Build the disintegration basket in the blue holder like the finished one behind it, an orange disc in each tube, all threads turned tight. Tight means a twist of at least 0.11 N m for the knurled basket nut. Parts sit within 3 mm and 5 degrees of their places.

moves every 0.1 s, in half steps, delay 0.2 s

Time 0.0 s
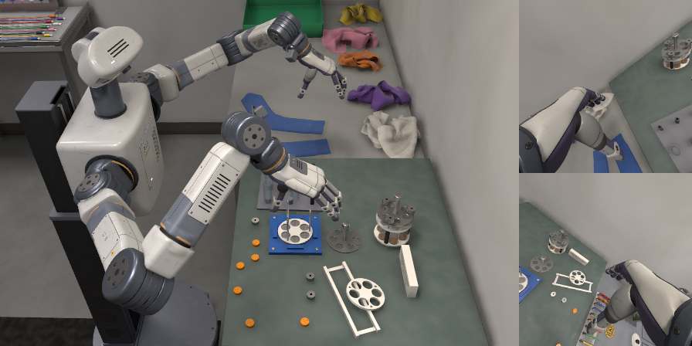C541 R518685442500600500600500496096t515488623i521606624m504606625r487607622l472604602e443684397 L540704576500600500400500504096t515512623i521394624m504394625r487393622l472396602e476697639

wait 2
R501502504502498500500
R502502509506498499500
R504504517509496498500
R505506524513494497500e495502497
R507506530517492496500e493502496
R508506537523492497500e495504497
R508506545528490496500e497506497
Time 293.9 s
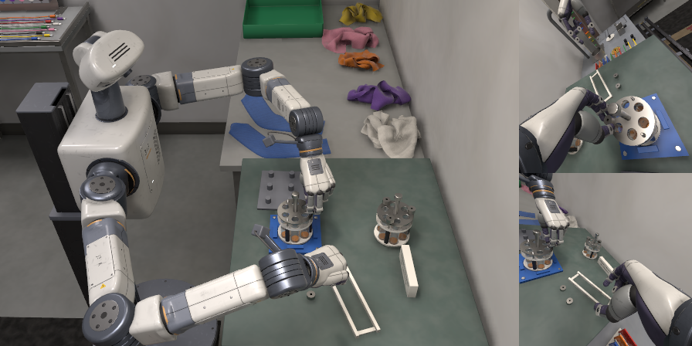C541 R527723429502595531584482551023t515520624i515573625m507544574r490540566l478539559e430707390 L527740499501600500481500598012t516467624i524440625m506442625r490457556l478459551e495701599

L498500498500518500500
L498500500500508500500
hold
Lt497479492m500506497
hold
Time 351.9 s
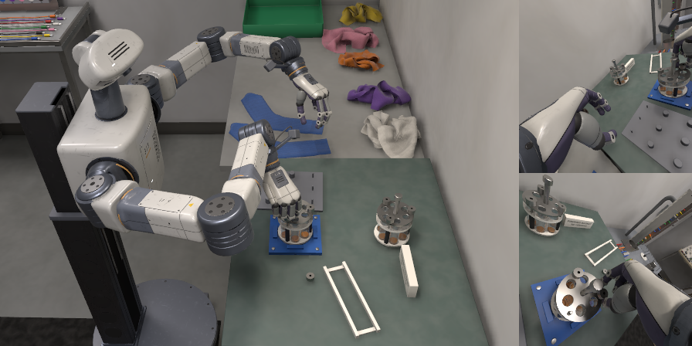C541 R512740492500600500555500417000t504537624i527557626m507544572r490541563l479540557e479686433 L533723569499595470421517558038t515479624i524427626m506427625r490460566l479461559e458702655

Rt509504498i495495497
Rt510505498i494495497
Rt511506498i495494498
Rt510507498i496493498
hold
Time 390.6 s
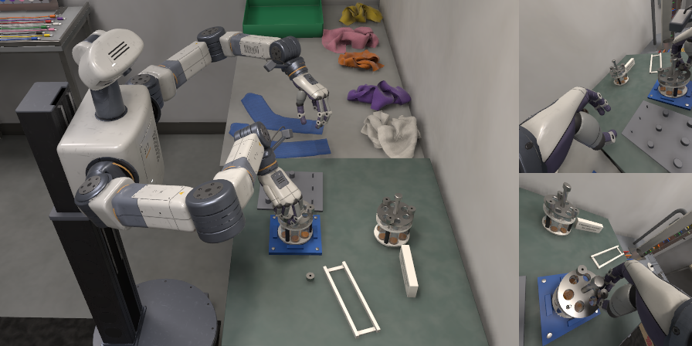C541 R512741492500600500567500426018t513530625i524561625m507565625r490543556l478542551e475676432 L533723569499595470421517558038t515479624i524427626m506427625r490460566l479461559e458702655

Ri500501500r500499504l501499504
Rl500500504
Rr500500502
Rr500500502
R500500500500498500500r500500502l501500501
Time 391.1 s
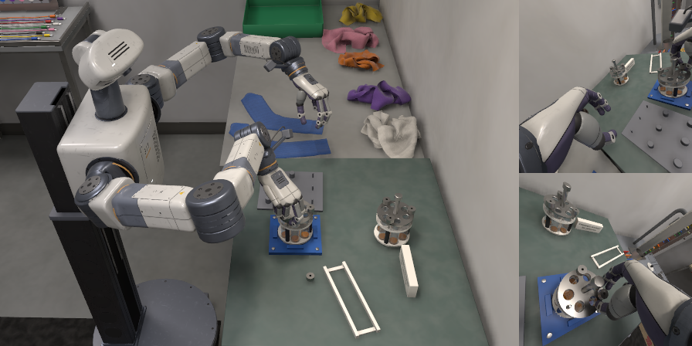C541 R512741492500600500567500426029t515525625i524568625m507569625r490541562l479539557e476676432 L533723569499595470421517558038t515479624i524427626m506427625r490460566l479461559e458702655

R500500500500492500500r500500502
R500500500500484500500
R500500500500474500500
R500500500500466498500e483498476
R500500500500462498500
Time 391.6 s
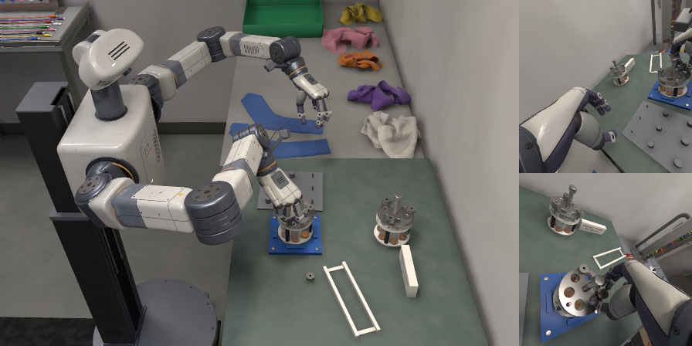C541 R512741492500600500573500431029t515525625i524568625m507569625r490541565l479539559e475676431 L533723569499595469421517558038t515479624i524427626m506427625r490460566l479461559e458702655

R500498500500462500500
R500500500500462500500
R500500500500462500500
R500502498500462500500
R500500500500462500500
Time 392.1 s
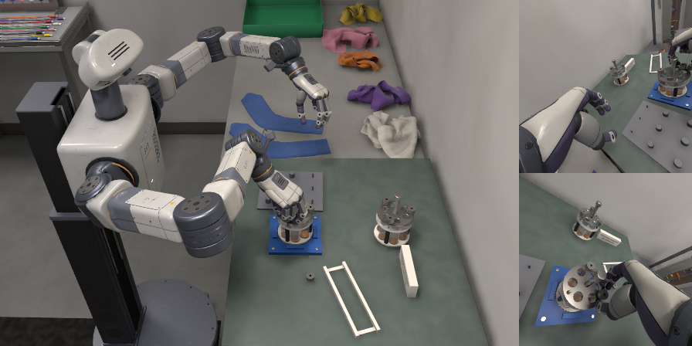C541 R512741492500600500591500458029t515525625i524568625m507569625r490541566l479539559e471677424 L533723569499595469421517558038t515479624i524427626m506427625r490460566l479461559e458702655

R500500500500466500500e477504468
R500500500500470500500
R500500500500478500500
R500500500502484500500
R500500500
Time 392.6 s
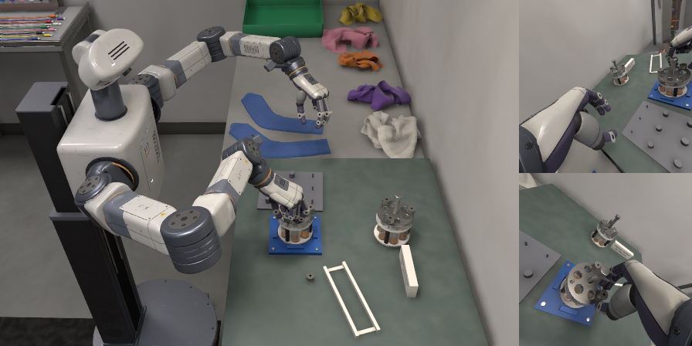C541 R512741492500600499599500486029t515525625i524568625m507569625r490541566l479539559e465679416 L533723569499595469421517558038t515479624i524427626m506427625r490460566l479461559e458702655

R500500500500498500500
hold
R500500500
hold
hold
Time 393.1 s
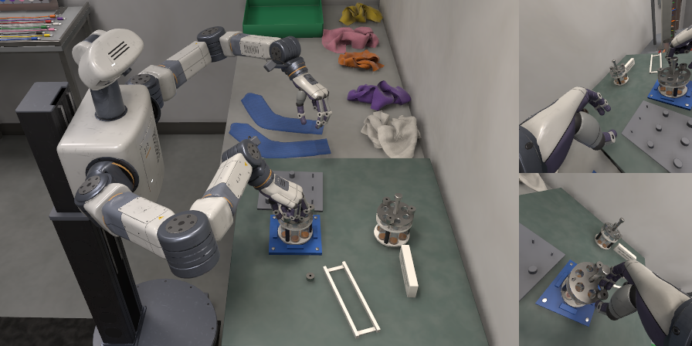C541 R512741492500600500600500491029t515525625i524568625m507569625r490541566l479539559e464680415 L533723569499595470421517558038t515479624i524427626m506427625r490460566l479461559e458702655

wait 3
R498498498
hold
R498500498
hold
hold
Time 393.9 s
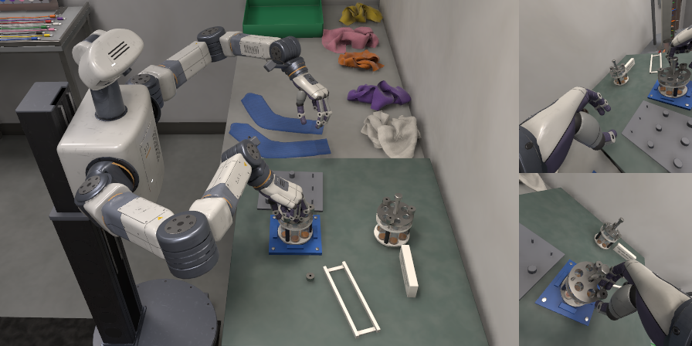C541 R512740492500600500600500491029t515525625i524568625m507569625r490541566l479539559e464680414 L533723569499595470421517558038t515479624i524427626m506427625r490460566l479461559e458702655

hold
Rt500506500i500496500m500495500
hold
Rt500506500i500496500m500495500
Rt500505500i500495500m500494500
Rt500505500m500495500
Rt500500499i500495500m500494500
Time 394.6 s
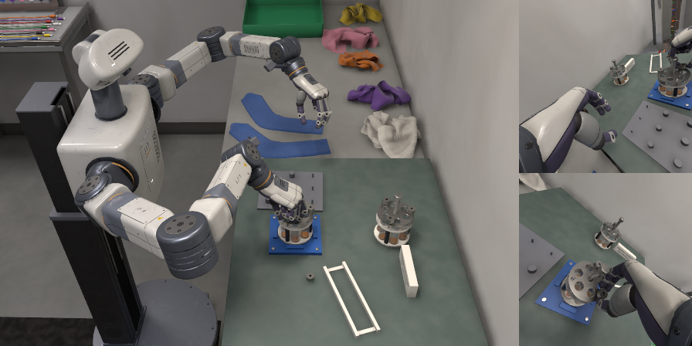C541 R512741492500600500600500491018t515531625i524564625m507563625r490541566l479539559e464680414 L533723569499595470421517558038t515479624i524427626m506427625r490460566l479461559e458702655

Rt500505499i499499500m499497499
Rt501514496i499495498m499494497r500500499l500500499
Rt502522493i498492497m499492495r500500497l500500497
Rt503524491i498491496m499490495
Ri498490496r500500497
Rt502519493i499491497m500491496r500500497l501501498
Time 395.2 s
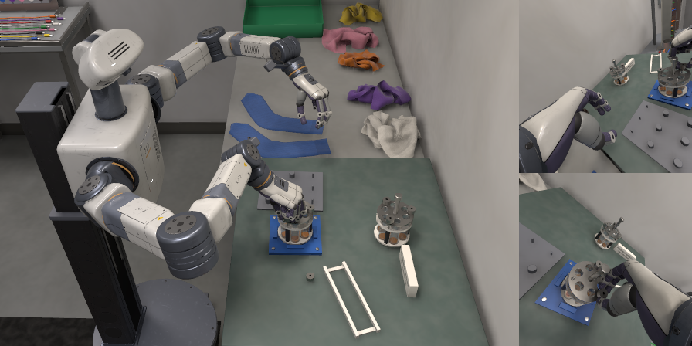C541 R512741492500600500600500491012t515533625i524561625m506560625r490541564l479539558e464680414 L533723569499595470421517558038t515479624i524427626m506427625r490460566l479461559e458702655

Rt503520493m500490496l501501498
Rt503522492i498490497m500489495r500500497l501501498
Rt502515495i498493498m500492497l500500498
Rr500501497l500500498
Rl500500498
Rl500501498
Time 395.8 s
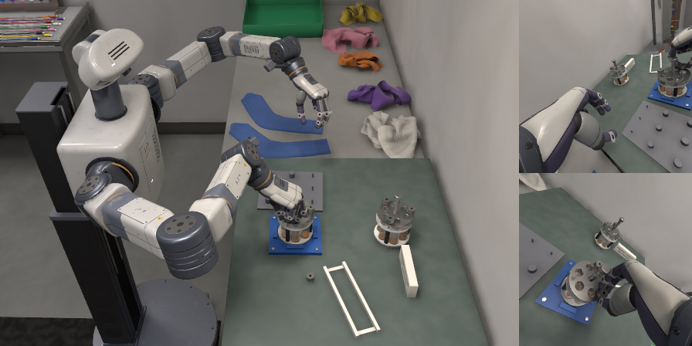C541 R512741492500600500600500491012t514534624i524560625m506560625r490540559l479540554e464680414 L533723569499595470421517558038t515479624i524427626m506427625r490460566l479461559e458702655

hold
Rr499501499
R500498500500506500500
R500498500500518500500
R500500500500526500500
R500500500500530500500t503517494r500501499l500501499
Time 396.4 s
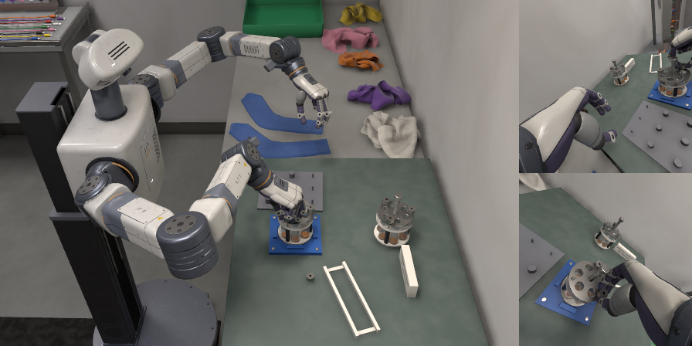C541 R512741491500600500599500490012t514533624i524561625m506560626r490542557l478541551e464680414 L533723569499595470421517558038t515479624i524427626m506427625r490460566l479461559e458702655

R500500500500532500500t504519493i498491497m499490495
R500500500500532500500t505521493i498490497m499489495e518486529
R500498500500530500500t506522492m499488494
R500498498500530500500t508522492
R500498500500524500500
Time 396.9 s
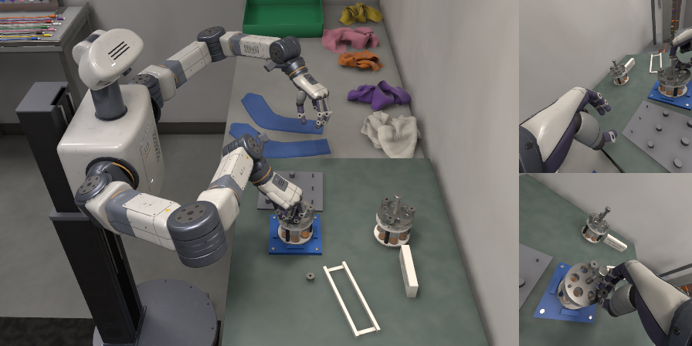C541 R512741492500600500594500466012t512534624i524560625m506561626r490543556l478542551e468678420 L533723569499595470421517558038t515479624i524427626m506427625r490460566l479461559e458702655

R500500500500514500500
hold
Rt510522492
hold
R500498498500502502500
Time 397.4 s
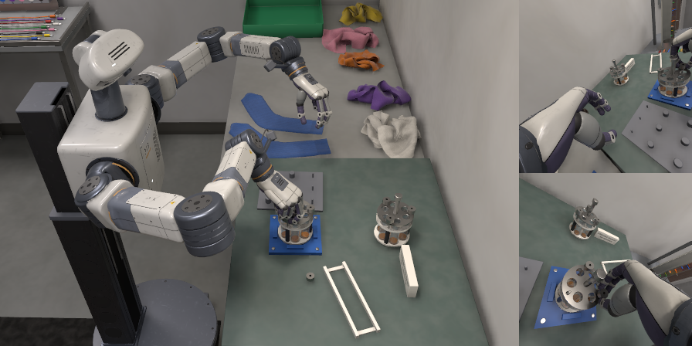C541 R512741492501600500587499451011t511534624i524559625m506561626r490543556l478542551e471677424 L533723569499595470421517558038t515479624i524427626m506427625r490460566l479461559e458702655

R500498498500512502500
R500498500500522500500t511522492i498491496
R500500500500518500500
R500500502
R500500500500502500500t510522492i497488496m500492497
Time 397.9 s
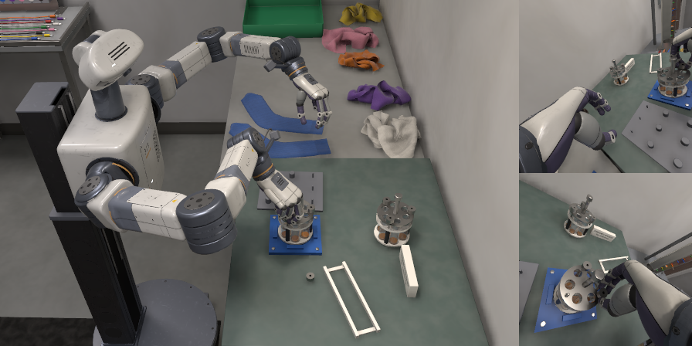C541 R512740492500600500583500444010t512534624i524560625m505558624r490543556l478542551e472676425 L533723569499595470421517558038t515479624i524427626m506427625r490460566l479461559e458702655

hold
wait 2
R502500500500508500500
R502500500500514500500
R502500500500518500500
R500500500500518500500t511522492
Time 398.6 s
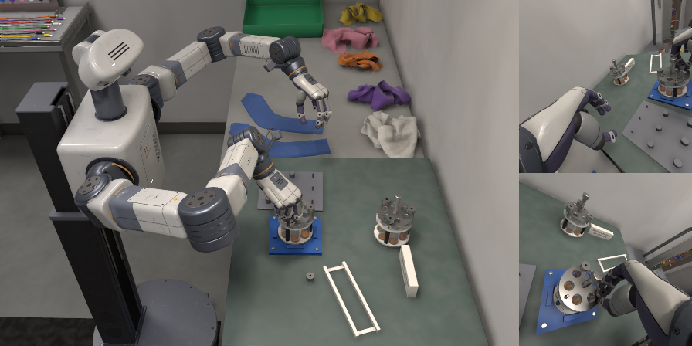C541 R512741492500600500580500441010t512534624i524561625m506558625r490543556l478542551e472676427 L533723569499595470421517558038t515479624i524427626m506427625r490460566l479461559e458702655

hold
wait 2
Lt500501501i500499501m500501500
Lt499508502i498491502m499509496
Lt500519502i496479501m498522480
Lt500524500i495473499m499527461
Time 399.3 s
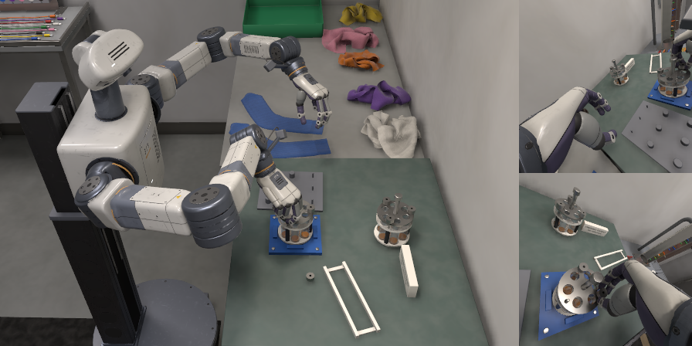C541 R512741492500600500575500434011t513534624i524561625m506558625r490543556l478542551e474676429 L533723569499595470421517558038t515480624i524426626m506427625r490460566l479461559e458702655

Lt501524497i495478496m501519457
Li495488497
Rt511523491i497487495 Lt500508498m501501489
Lm500500496
hold
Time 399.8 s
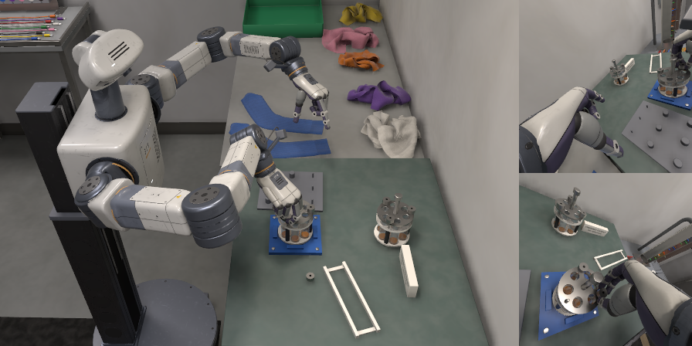C541 R512741492500600500575500434011t513534624i524561625m506558625r490543556l478542551e474676429 L533723569499595470421517558069t515509624i517395624m506457578r490460566l479461559e458702655

Rt506512497i499493498m500496498 Lt500488501i500511501m500500499
Rt499500500i501500500m500499500
Rt496498500i500503500m500502500 Lt500485501i500513501
Rt497496500i500505500m500504500 Lt500488500i500513500
Rt499490500i500511500m500511500r500499502l500499501 Lt500487500i500513500
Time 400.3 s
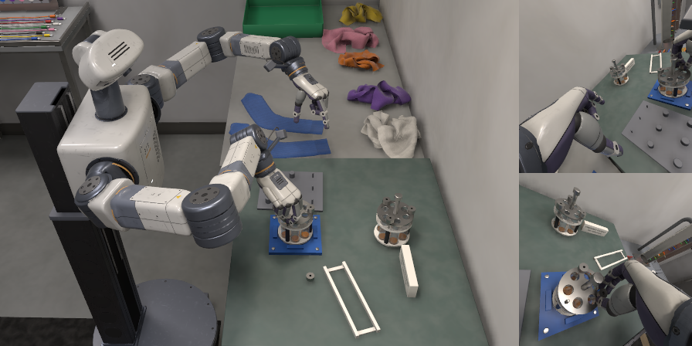C541 R512741492500600500575500434012t516533625i524561625m505559625r490543556l478542551e474676429 L533723569499595470421517558058t515503624i516404625m506457574r490460566l479461559e458702655

Rt500487499i500511500m500515499r500497503l501497503 Lt500487500i500512500
Rt501492500i500507500m501511500r500498506l500498504 Lt500488500i500512500
Rm501504500r500499504l501498506 Lt500490500i500505500
Lt500498500i500505500
Rr500500502l501500504 Lt500498500i500503500
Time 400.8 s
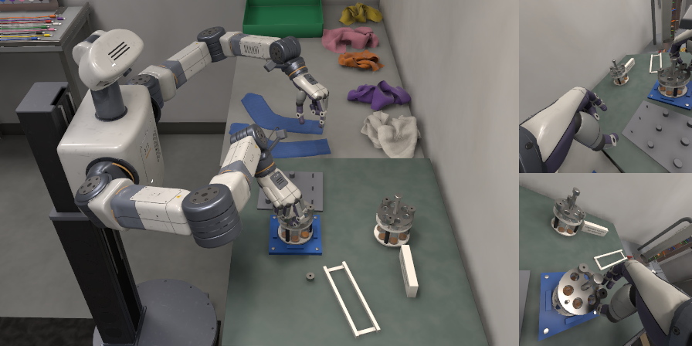C541 R512740492500600500575500433038t514520624i524573625m506573625r490540559l478540553e474676429 L533723569499595470421517558030t515484624i516423625m506457574r490460566l479461559e458702655

Rr500500502 Li500502500
Rr500500502l500500502 Lt500491499i500508499m500500498r500500499l500500499
Rr500500502 Lt500497499i500504499m500499500r501500500l501500500
Rr500500502 Lt501490498i501510498m500500498r500500498l501500498
Rr500500502 L499488496t500503501i499497501m500500501r500500501l500500501
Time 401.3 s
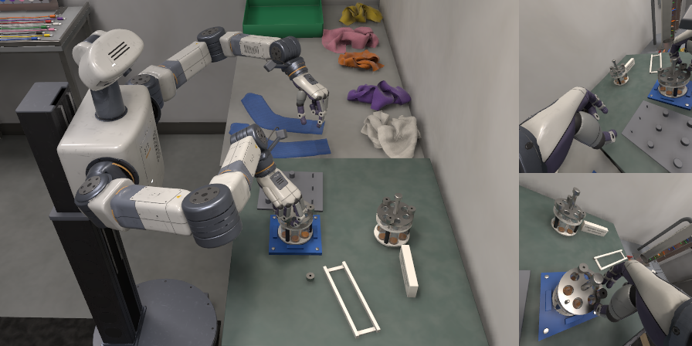C541 R512740492500600500575500433038t514520625i524573625m506573625r490540564l479539559e474676429 L533723569499595470421517558017t515476624i516431625m506457573r490460565l478461559e458702655

L499466487502500500500t500504501
R500490498500498500500 L499450461504498499500i499494501l500500501
R501474496502494498500e488484491 L496452427506498499500
R503460486503486497500e474480471 L493470398508498500500
R505452470505476495500e455486447 L489486385508498500500
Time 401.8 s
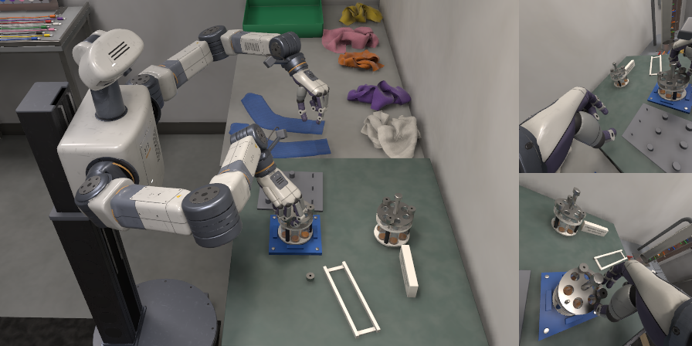C541 R512739492500600500575500434038t514520625i524573625m506573625r490540566l478539560e473675428 L533716565499596471420517558020t515478624i515429625m506457574r490460566l479461560e463698651

R509454453507466495500 L490502381508498500500
R512458439508460494500 L490512381508498500500
R516464432508460494500 L490518381508498500500e560472417
R517472428508460494500 L492522383508498500500
R517476426508460494500 L491520385508498500500
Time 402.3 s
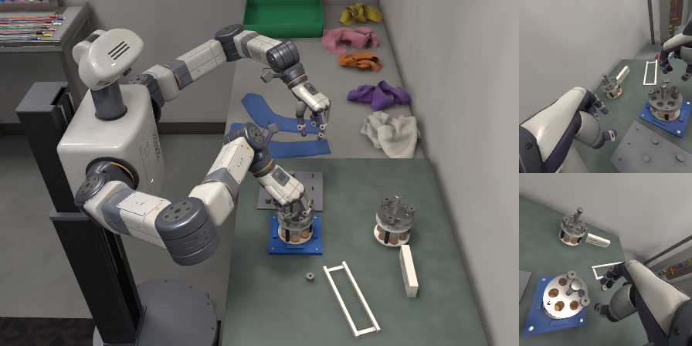C541 R514729482504600505589499455038t514520625i524573625m506573625r490540566l478539560e458676410 L530715537499598478419512558020t515478624i515429625m506457574r490460566l479461560e479691633

R517480424508460492500 L491522385508498500500
R518484422510460492500 L492522383508496500500e543484393
R518486422510458494500 L492522383506498499500e536484389
R517486424508458494500 L490522383506498499500e528486385
R517486424508460494500 L491524387506498499500e520490384
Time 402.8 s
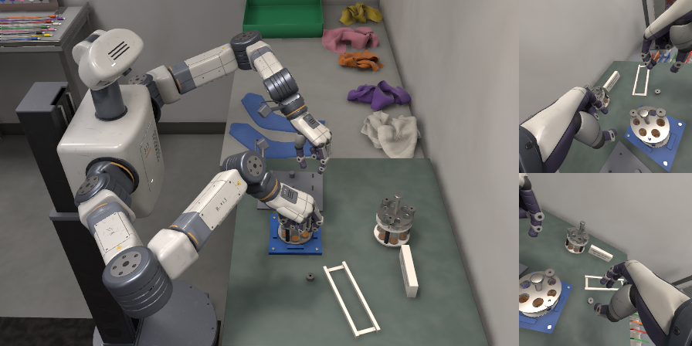C541 R518724466506599513599496483038t514520625i524573625m506573625r490540566l478539560e441686396 L528720511499599485418508557020t515478624i515429625m506457574r490460566l479461560e489688613

R517486424508460494500 L491530387508498500500e514494378
R518488422508460494500 L492538390509498498500
R520490422508458492500 L492550393509498498500
R520492422508458492500 L492564402506496499500
R519500426508460494500 L494576417506496499500
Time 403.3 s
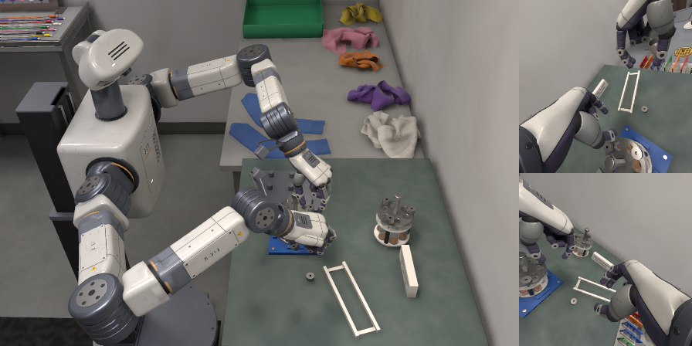C541 R522720447504597522598491517038t514520625i524573625m506573625r490540566l478539560e427694390 L526727483499600491417504556020t515478624i515429625m506457574r490460566l479461560e494685584

R515510434508464494500 L495590431506498499500
R513518452506470493500 L497598450506498499500e493568439
R506522473503478495500 L497596470506498499500e495568460
R504518491 L499582485504498499500e498568475
R500510500500494500500e504506501 L501558496e496554489
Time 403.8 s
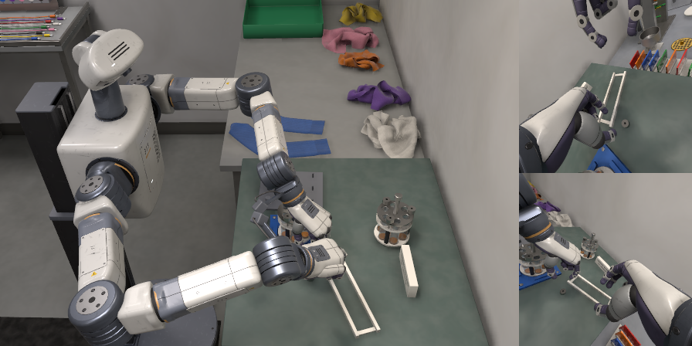C541 R526721430502595530587484546038t514520625i524573625m506573625r490540566l478539560e427697390 L525746464500600498416501554020t515478624i515429625m506457574r490460566l479461560e493696561

Re502496500 L500534500
R500500502500500500500 L500514502500500500500
R500500500
hold
hold
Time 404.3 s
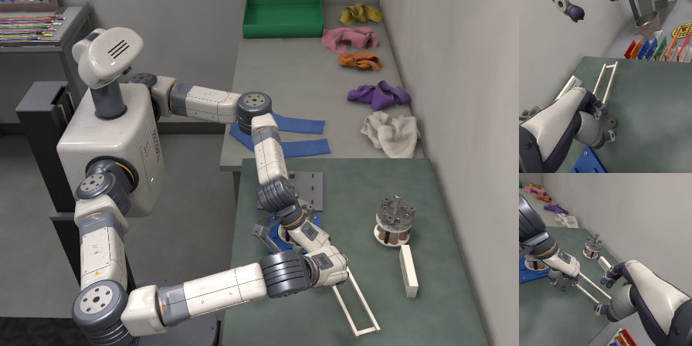C541 R527723429501595531584482551038t514520625i524573625m506573625r490540566l478539560e428697390 L525760462500600500416500554020t515478624i515429625m506457574r490460566l479461560e492707558

L500498500
hold
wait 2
L500512500
L502524498
L502528498
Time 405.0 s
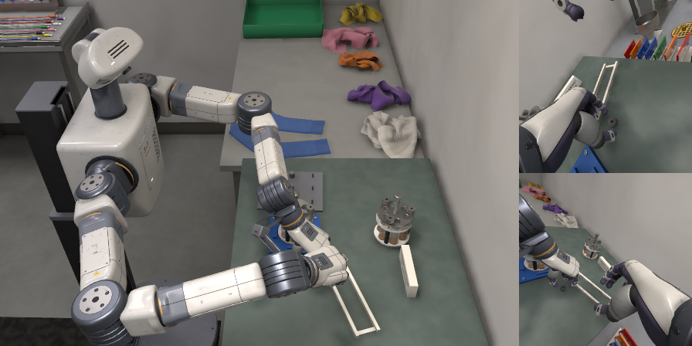C541 R527723429501595531584482551038t514520625i524573625m506573625r490540566l478539560e428697390 L524760462500600500416500554020t515478624i515429625m506457574r490460566l479461560e492707558

L502522498
L500512500
hold
hold
Lt500494500i500505500
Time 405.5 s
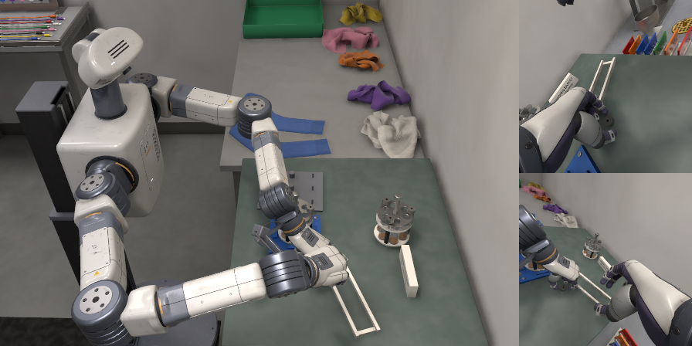C541 R527723429501595531584482551038t514520625i524573625m506573625r490540566l478539560e428697390 L525764462500600500416500554020t515478624i515429625m506457574r490460566l479461560e492710558

hold
Li500505500
Lt500495500i500505500
Lt500496500i500505500
Lt500496500i500505500
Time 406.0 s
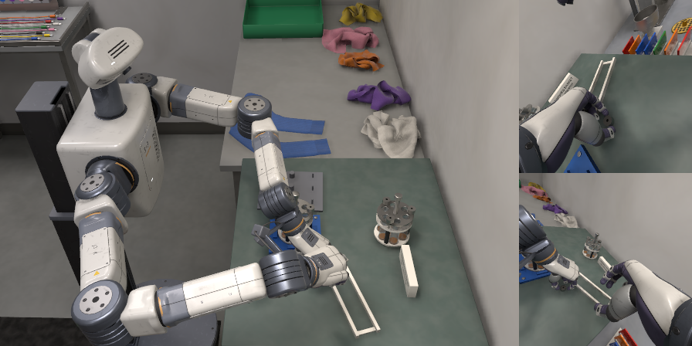C541 R527723429501595531584482551038t514520625i524573625m506573625r490540566l478539560e428697390 L525764462500600500416500554012t515472624i515434625m506457574r490460566l479461560e492710558

Lt499496500i500505500
Lt500498499i500503499
Lt500494498i501506498m500500498r500500498l500500498
L500502500t501493498i501507498m500500497r500500497
Lt501492498i501507498m500500497l501500497
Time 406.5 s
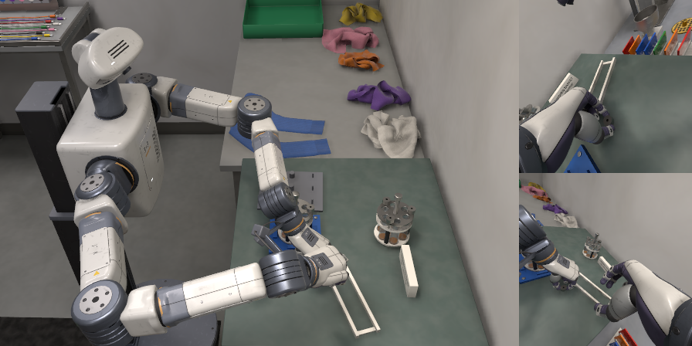C541 R527723429501595531584482551038t514520625i524573625m506573625r490540566l478539560e428697390 L525764462500600500416500554007t515469625i515438626m506457574r490460566l479461560e492710558

Lm500500497r500500497
Lm500500497r500500497l501499497
Lm500500497r500500497
hold
Lm500500497r500499497l500500498
L500490500500498500500
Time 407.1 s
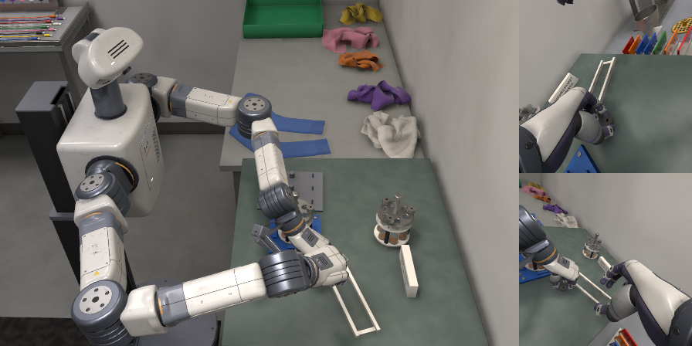C541 R527723429501595531584482551038t514520625i524573625m506573625r490540566l478539560e428697390 L525765462500600500416500554007t515469624i515439625m506456568r490460561l479460555e492710558

L500470500500496500500
L497442503500490500500m500499498r499499499l500499499
L495416511500482500500
L494400525500474500500
L491394541500470500500e503434521
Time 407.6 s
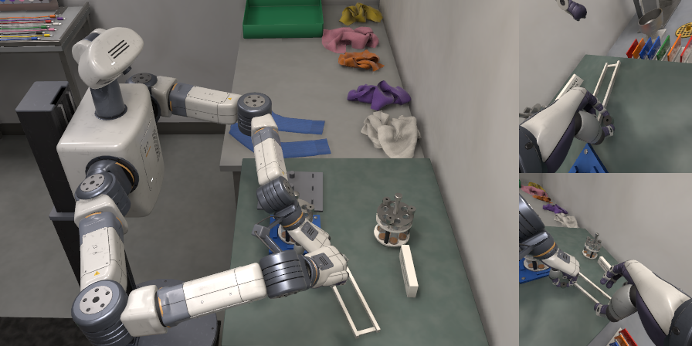C541 R527723429501595531584482551038t514520625i524573625m506573625r490540566l478539560e428697390 L525757462500600500413500550007t515469624i515439625m507455565r490459558l479459553e492707558

Re498498500 L487400558500468500500e504434536
L483410572502470500500e505440542
L481418582502470500500e502432554
L477428591502468500500e498426563
L476438597500468500500e497436569
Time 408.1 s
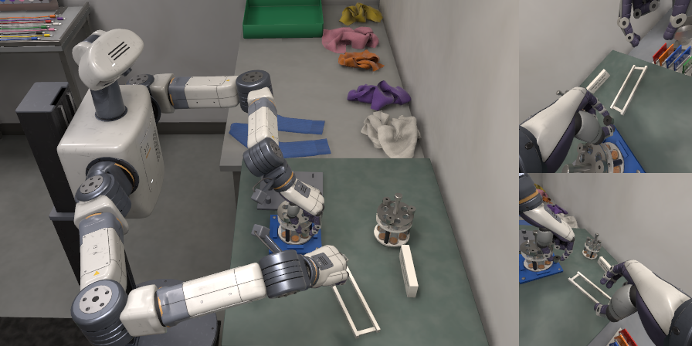C541 R527723429501595531584482551038t514520625i524573625m506573625r490540566l478539560e427697390 L522733475500600500404500527007t515469624i515439625m507455565r490458558l479459552e493693564

L474450603502468500500e496454573
L474472603502470502500
L476502597502472502500
L482538578502474502500
L488568551502474500500
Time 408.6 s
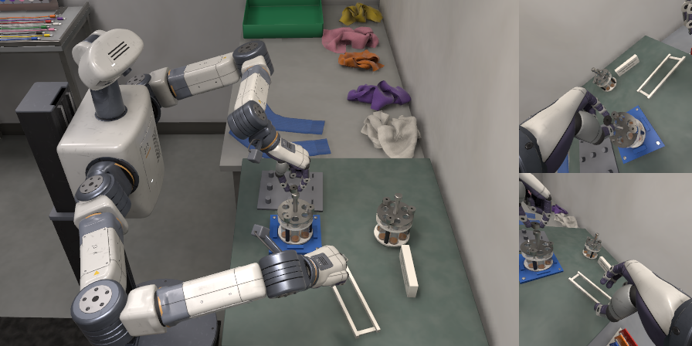C541 R527723429501595531584482551038t514520625i524573625m506573625r490540566l478539560e427697390 L515721499500600500400500501007t515469624i515439625m507455565r490458558l479459552e492679581

L494576525502478500500
L498560508e506524499
L500534502500494500500
L500516500
hold
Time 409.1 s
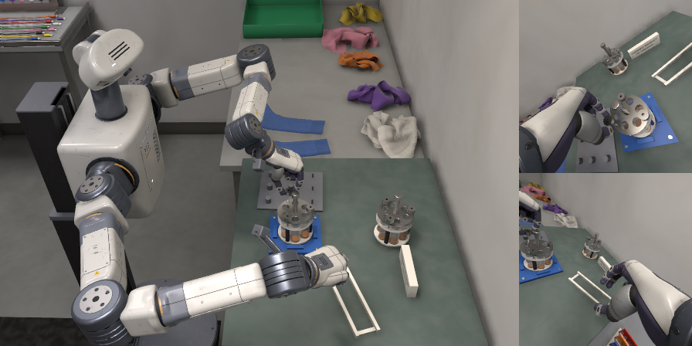C541 R527723429501595531584482551038t514520625i524573625m506573625r490540566l478539560e427697390 L513735508500600500401500484007t515469624i515439625m507455565r490458558l479459552e494686588

L500500500
hold
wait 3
L500502500
L500506502
L499512504
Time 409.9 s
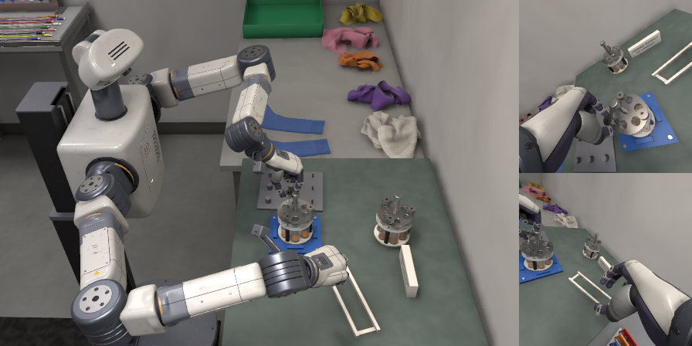C541 R527723429501595531584482551038t514520625i524573625m506573625r490540566l478539560e427697390 L513736508500600500401500483007t515469624i515439625m507455565r490458558l479459552e494686587

L499512504
L500512502
L500510500
L498510500
L498510500
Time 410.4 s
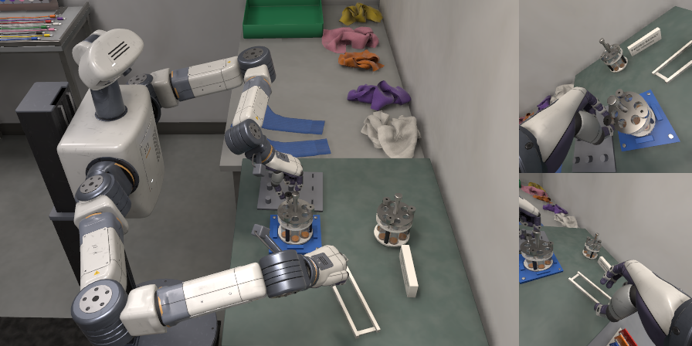C541 R527723429501595531584482551038t514520625i524573625m506573625r490540566l478539560e427697390 L513738509500600500401500483007t515469624i515439625m507455565r490458558l479459552e494687588

L500510500
L500508500
hold
L500500500
hold
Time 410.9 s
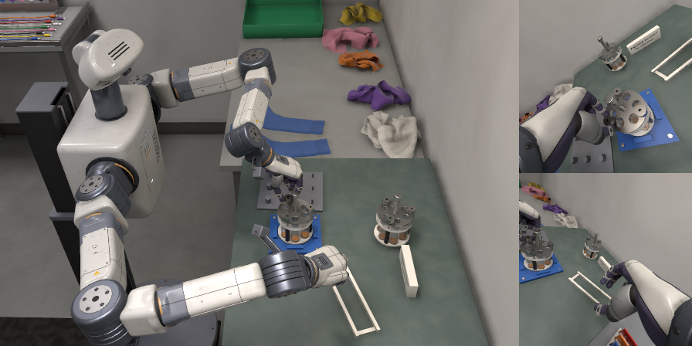C541 R527723429501595531584482551038t514520625i524573625m506573625r490540566l478539560e427697390 L513740509500600500401501483007t515469624i515439625m507455565r490458558l479459552e495689588

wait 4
Lt501494499i501505499m500500501r500500501l500500501
Lt500503500i500497500m500500502r500500502
Lt500505500i500495500m500500503r500501503l500501502
Lm500500503l501501502
Lt501502500i499498500r500500502
Lm500500502r500500502l501500502
hold
Lt501497500i500503500m500500502
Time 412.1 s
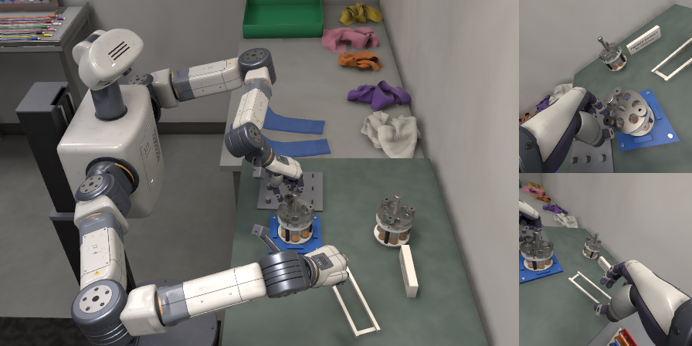C541 R527723429501595531584482551038t514520625i524573625m506573625r490540566l478539560e427697390 L513740509500600500401500483014t516473624i515434625m507455569r490459562l479460556e495689588

Lt501492499i501508499r500500501l500500501
Lt501489498i502512498
Lt498490498i502510498r500500501
Lm500500501
Lt497491498
Lt497491498i503509497
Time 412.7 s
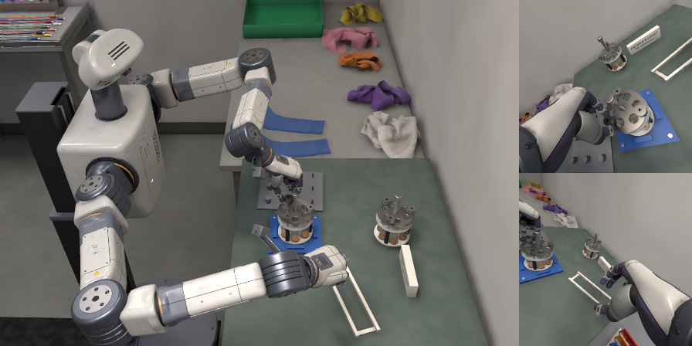C541 R527723429501595531584482551038t514520625i524573625m506573625r490540566l478539560e427697390 L513740509500600500401500483007t516469624i516439625m507455570r490459563l479460557e495689588

Lt496490498i504510497
Lt496489498i505510497r500500501
Lt496488498i504511497l500500501
Lt497487498i503511497
Li501511497
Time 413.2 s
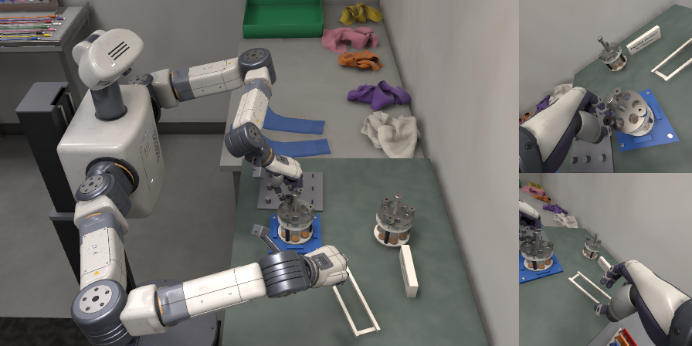C541 R527723429501595531584482551038t514520625i524573625m506573625r490540566l478539560e427697390 L513740509500600500401500483005t510468625i522440626m507455571r490459564l479460557e495689588

Lt496497500i502503500
Lt496500500i503500500
Lt495502500i504498500
Lt499504500i501497500
Lt505507500i495494500
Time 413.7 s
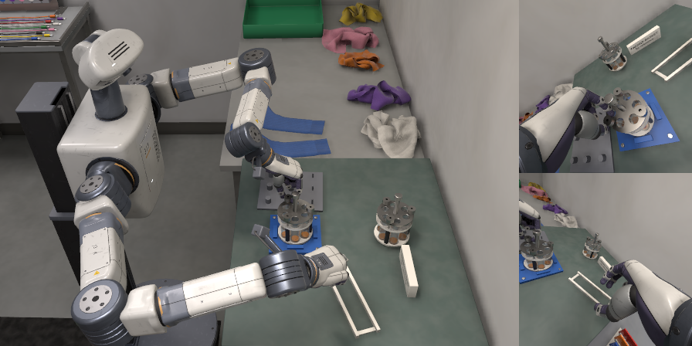C541 R527723429501595531584482551038t514520625i524573625m506573625r490540566l478539560e427697390 L513740509500600500401500483001t502464625i528442626m507455571r490459564l478460558e495689588

Lt512507500i489493500
Lt514506500i487495500
Lt510501499i491499499
Lt505495499i497505499
Lt501490498i500510498
